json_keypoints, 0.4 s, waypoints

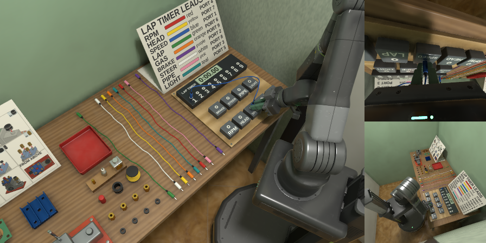R 298 -240 62, 68 0 -73, 1 100 0, 11. Base. Camera 235 557 1042, 24 -50 -83, -89 -45 1
{"arm": {"points": [215.8, -239.1, 149.4, 297.4, -255.1, 61.6, 297.6, -224.0, 61.6]}, "base": [0.0, 0.0, 0.000]}

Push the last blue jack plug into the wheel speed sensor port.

{"arm": {"points": [215.6, -239.2, 149.2, 297.1, -262.2, 61.2, 297.3, -216.9, 61.3]}, "base": [0.0, 0.2, 0.000]}
